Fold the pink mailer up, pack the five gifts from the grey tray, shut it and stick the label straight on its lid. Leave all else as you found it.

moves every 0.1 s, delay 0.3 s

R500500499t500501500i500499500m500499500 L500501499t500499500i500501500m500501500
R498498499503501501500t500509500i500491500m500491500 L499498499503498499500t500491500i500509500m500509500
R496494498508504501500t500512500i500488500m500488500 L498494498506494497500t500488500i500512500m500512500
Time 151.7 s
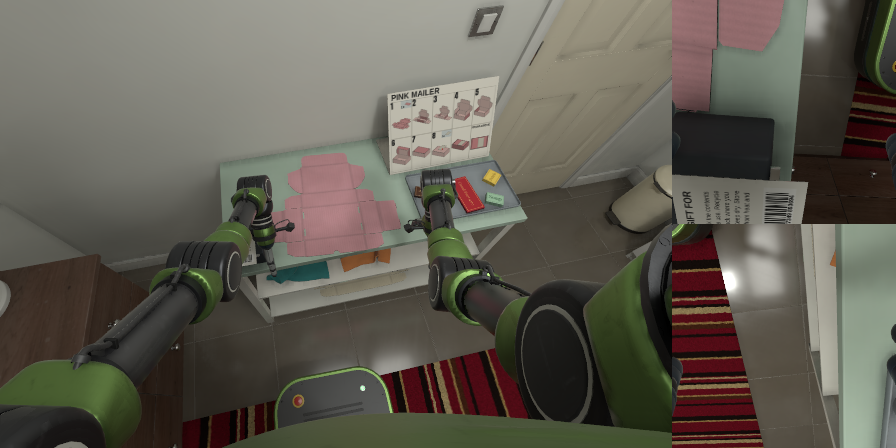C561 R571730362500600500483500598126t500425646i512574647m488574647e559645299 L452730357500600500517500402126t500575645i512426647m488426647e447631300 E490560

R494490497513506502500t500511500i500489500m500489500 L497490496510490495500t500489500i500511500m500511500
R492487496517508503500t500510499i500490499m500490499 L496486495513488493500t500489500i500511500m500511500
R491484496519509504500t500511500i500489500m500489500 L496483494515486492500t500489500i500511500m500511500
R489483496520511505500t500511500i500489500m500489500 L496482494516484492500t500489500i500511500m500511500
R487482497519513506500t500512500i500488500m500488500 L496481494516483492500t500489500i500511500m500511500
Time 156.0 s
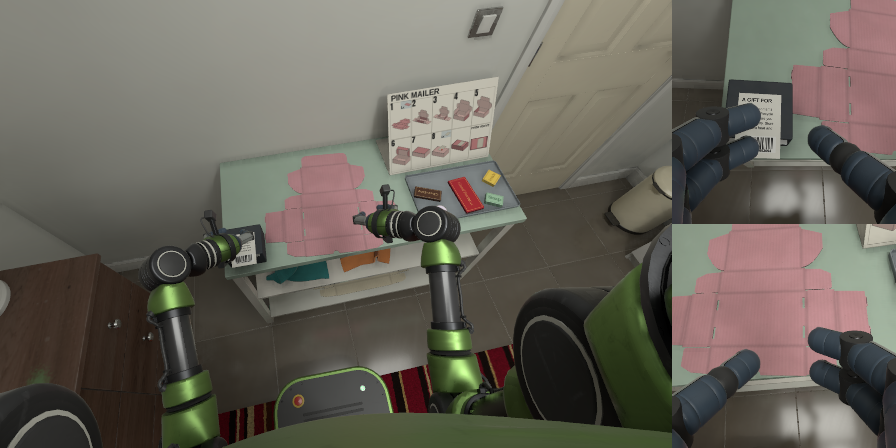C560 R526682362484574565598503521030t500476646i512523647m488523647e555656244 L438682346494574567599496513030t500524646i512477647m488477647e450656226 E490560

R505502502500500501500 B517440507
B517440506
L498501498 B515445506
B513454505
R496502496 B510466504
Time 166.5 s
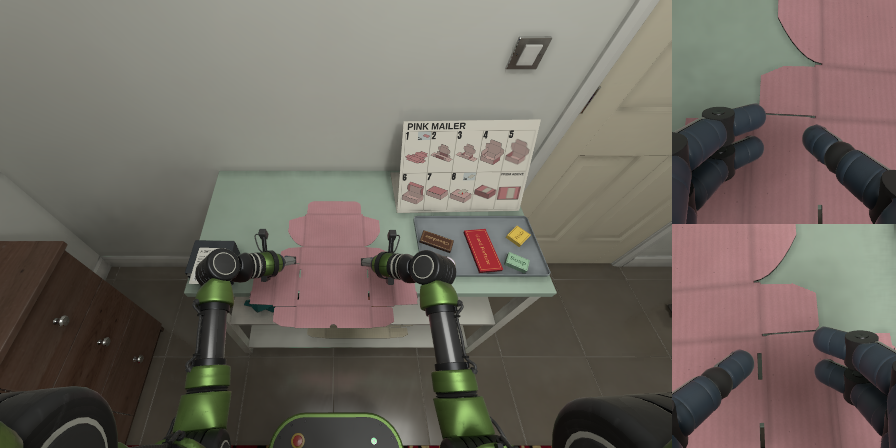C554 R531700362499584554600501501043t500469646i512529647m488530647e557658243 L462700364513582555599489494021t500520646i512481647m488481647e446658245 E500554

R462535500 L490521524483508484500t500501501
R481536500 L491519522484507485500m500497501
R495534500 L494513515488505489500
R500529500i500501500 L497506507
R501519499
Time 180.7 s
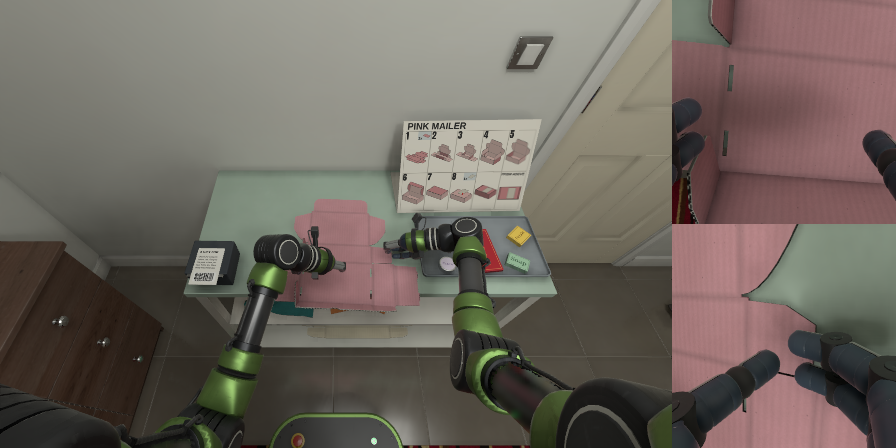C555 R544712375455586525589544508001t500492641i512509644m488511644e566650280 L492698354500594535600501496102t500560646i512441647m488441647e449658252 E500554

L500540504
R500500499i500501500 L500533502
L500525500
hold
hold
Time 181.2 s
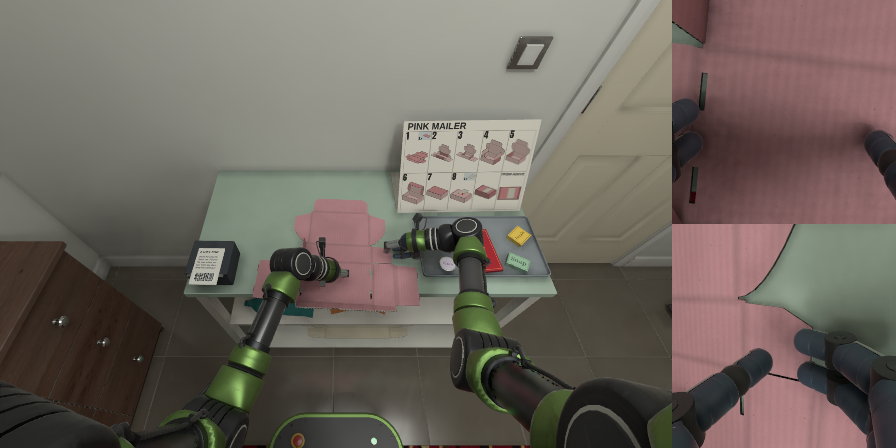C555 R545712376456586525590544507014t500484646i512515647m488515646e566649281 L493716358497593537600505497103t500561646i512440647m488441647e451657254 E500554

L498515497t500501500
hold
hold
hold
Lt500502500
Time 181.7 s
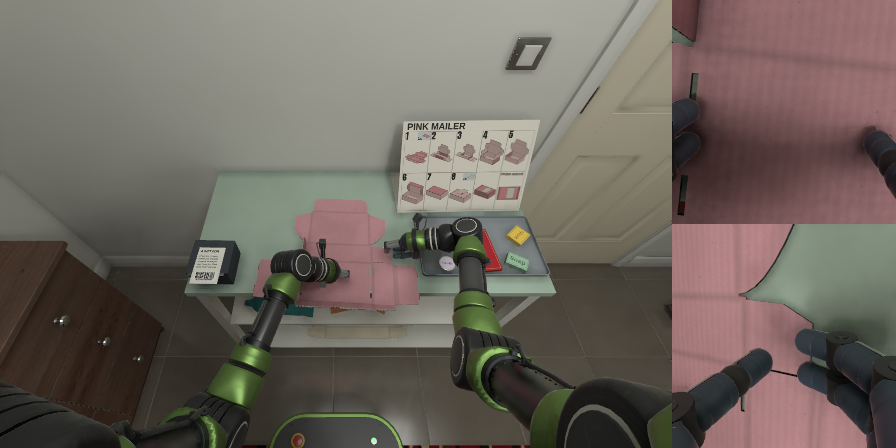C554 R545712377456586525590544507014t500484646i512516647m488515646e566649283 L493717360498592538600503497103t500560645i512440646m488439646e451657257 E500554

R499501500
R499502501
Lm500502502
hold
Lt500502500
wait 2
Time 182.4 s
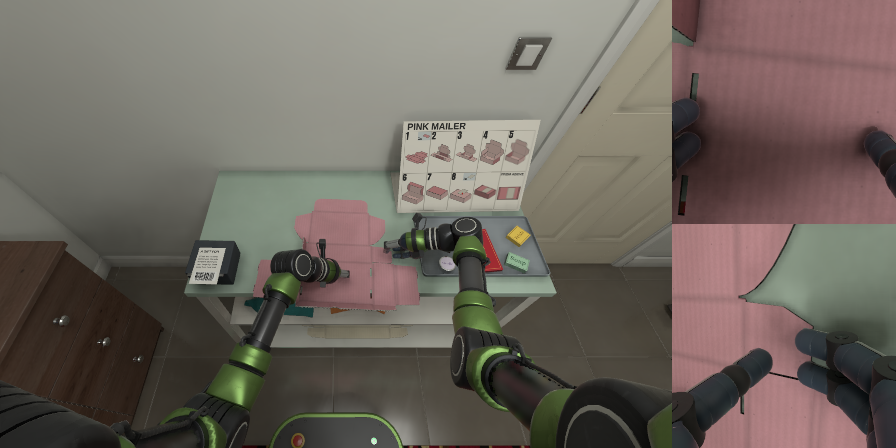C554 R545713377456586525590544507014t500484646i512516647m488515646e566649283 L493717360498592538600504497104t500561645i512440646m488439646e451657257 E500554

R505503501
R508505501
R507510501 Lt500502500
R501514501
R493512501 Lt500503500
R487507502
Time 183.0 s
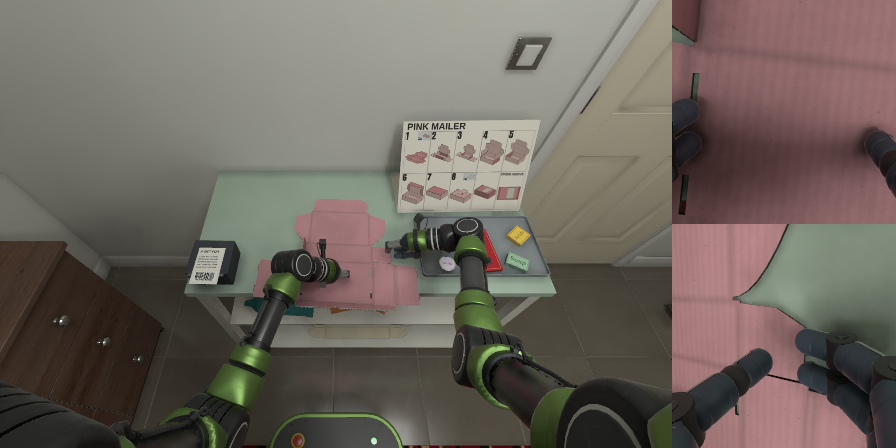C554 R546713377456586525590544507014t500484646i512516647m488515646e567649283 L493717360497592538600504497104t500561645i512440646m488440646e451657257 E500554

R487502501
R490501500
R493499500
R495497500
R495494500m500495500 Lt500504500
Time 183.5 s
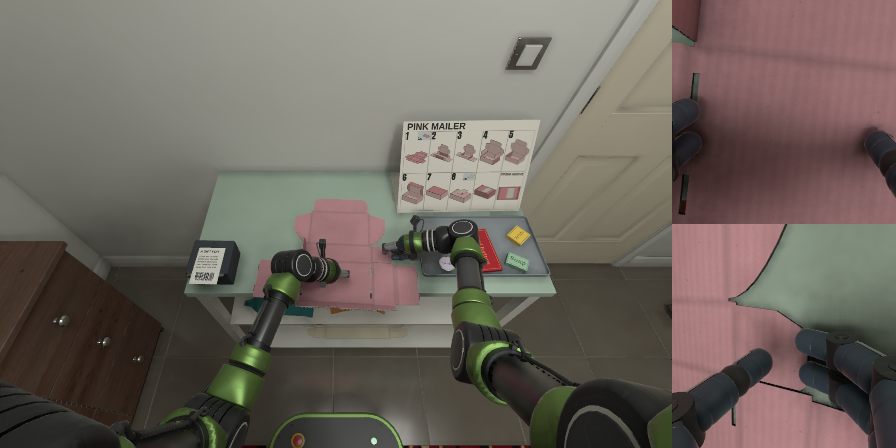C554 R544716378456586525590544507015t500484646i512516647m488517646e566648285 L493717360497592538600504497104t500561645i512440646m488440647e451657257 E500554

R495491500 Lm500503501
R495488501m500491499
R494486501m500489498 Lt500504500
R491485501m500487497
R491485501501501500500m500485496
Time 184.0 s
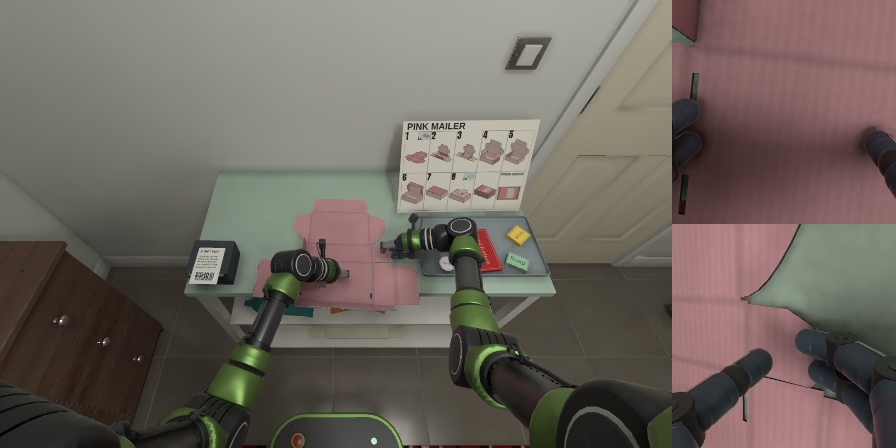C554 R542713377456586525590543507018t500484646i512516647m488523649e565649284 L493717360498592538600504497104t500561646i512440646m488440647e451657257 E500554

R500492500503502496500m500484495 Lm500503502
R512501499505503492500m500482494
R517516498504502493500m500485495
R516525498503501495500m500496499
R506526499503501497500m500506502
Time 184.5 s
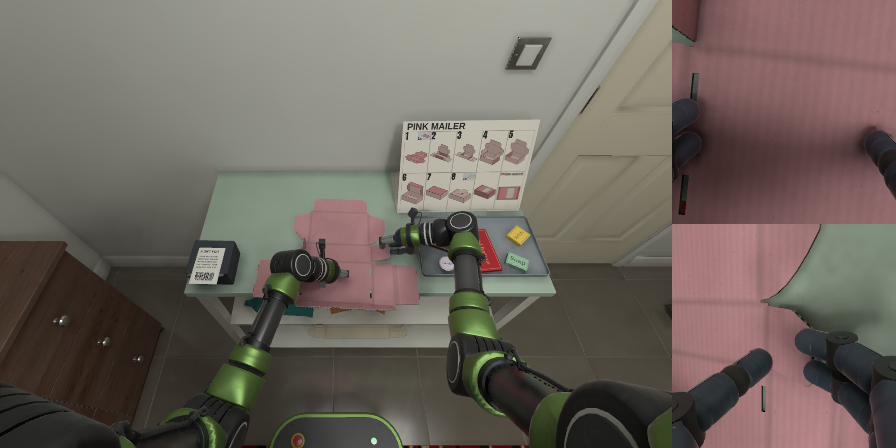C554 R541708378459587527591541507015t500484646i512516647m488516647e564650281 L493717360498592538600504497104t500561646i512440646m488440646e451657257 E500554

R496521500504501496500m500509503
R487513500 Lm500502501
R482506500502501498500
R479491501
R475479501 Lm500502501
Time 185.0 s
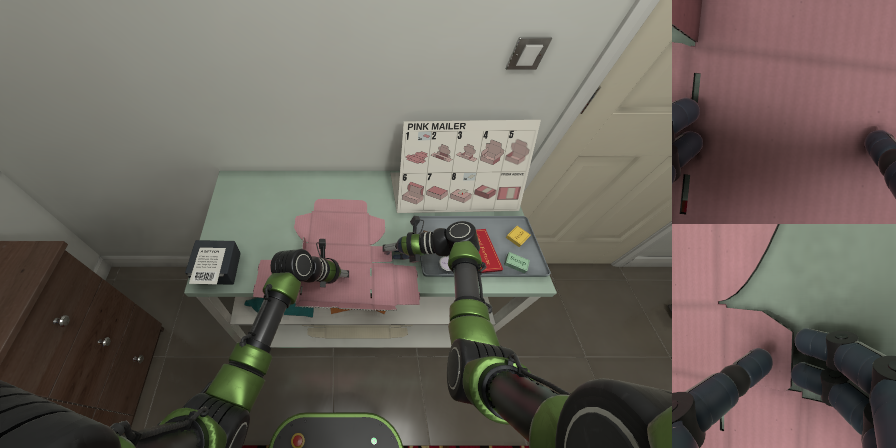C554 R545716377466588533594533507013t500484646i512516647m488513646e564651278 L493717360497592538600504497104t500561646i512440646m488440647e451657257 E500554

R468472502i500496499 Lt500504499
R461472501i500492498m500489498
R454482500i500489497m500485497
R450493500i500489498m500485496 Lt500506498m500505501
R453511500i500493499m500488496 Lm500505501
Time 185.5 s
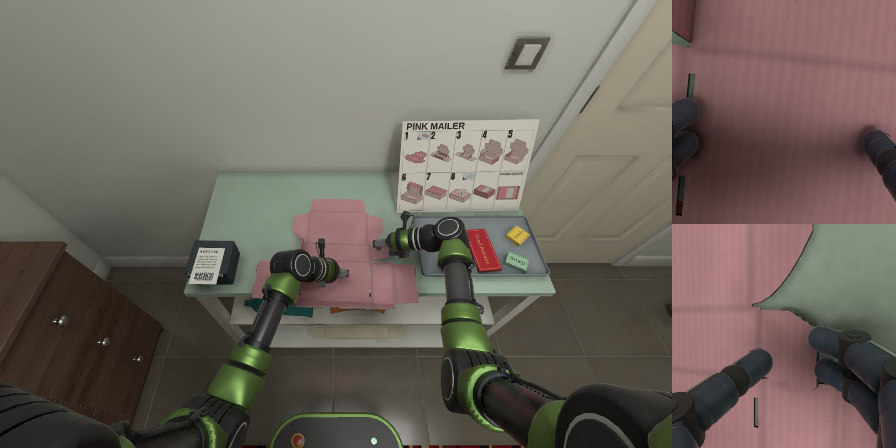C554 R537709378469588535595531506024t500484646i512523648m488526649e561653275 L493717360498592538600503498103t500559646i512440646m488437646e450657257 E500554

R461518503i500497500m500497499 Lt500506499m500505501
R473525501i500502501 Lm500505502
R482527500i500504501m500502501
R491521500m500502501
R496512500500500500500m500503501
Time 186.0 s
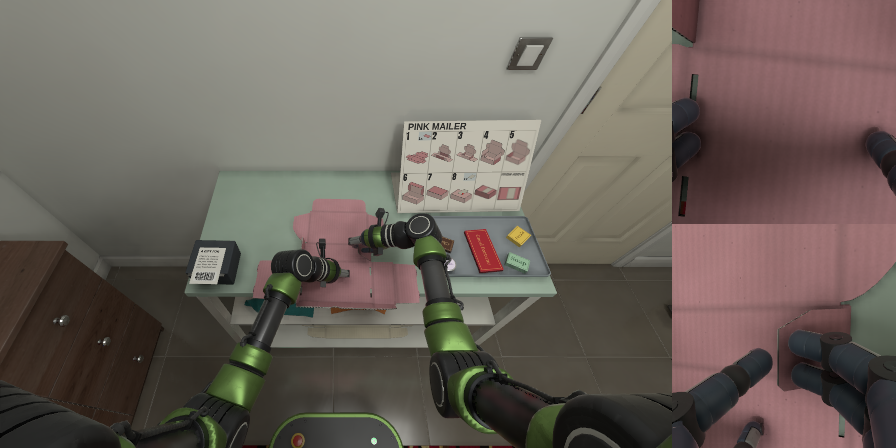C554 R520709379468588534595532506011t500484646i512512646m488511645e557653275 L493717360497592538600504498105t500562645i512440646m488439646e451657256 E500554

Rm500503501 Lt500504500
Rm500504501 Lm500505502
Rm500504502
Rm500505502
hold
Rm500506502 Lm500506502
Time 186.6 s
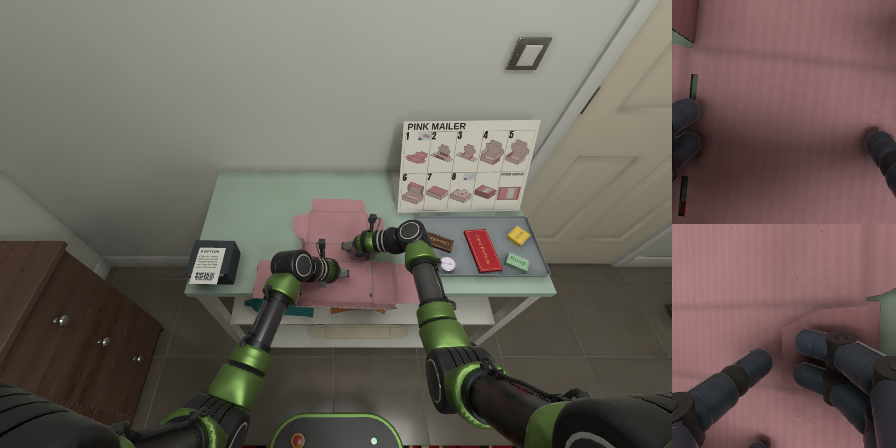C554 R516714379468588534594532507013t500484646i512515646m488513646e556652277 L493717360497592538600504498104t500561646i512440646m488439646e451657257 E500554

R501497498496499500500t500501500m500502501
R502488493489498501500t500508497i500494498m500497499
R509475488485498501500t500517492i500487495m500489496
R520464482486499500500t500525486i500480491m500481491
R531463475490499500500t500521488i500483492m500482492
R540470468t500512494i500489496m500489495 Lm500507502
R546481463t500507497i500493497m500492497
